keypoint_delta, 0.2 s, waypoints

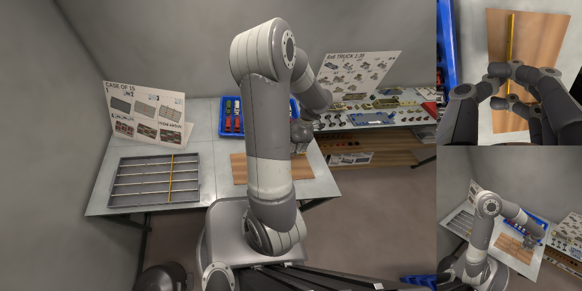R 356 693 422, 1 99 -13, 9 -13 -99, 10, tips 0 -16 176, 30 -19 145, 0 17 178, -30 -20 145. Base. Head -5 57. Camera 771, 0 84 54, 100 0 0

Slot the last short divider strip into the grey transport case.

R487505497500500496500501505t500500500i500500500m500500500r500500500 B500500500
